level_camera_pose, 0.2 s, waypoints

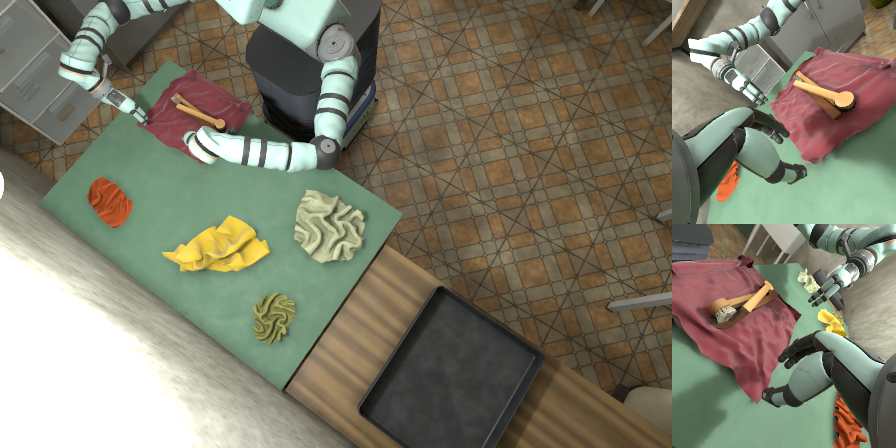R -602 1189 636, 0 100 0, 82 0 -57, 40, tips 12 13 104, 18 65 105, 3 66 105. L -392 1159 512, -1 100 0, 82 0 -57, 44, tips 13 -11 104, 18 -67 105, 3 -68 105. Base. Camera 1245, -1 97 25, 100 1 0
R349797409500600500582500443040t500500500i500500500m500500500 L402790378499600500582500443044t500500500i500500500m500500500 B500500500

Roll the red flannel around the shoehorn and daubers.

R350799408500600500582500443041i500501500 L401794378500600500582500443044
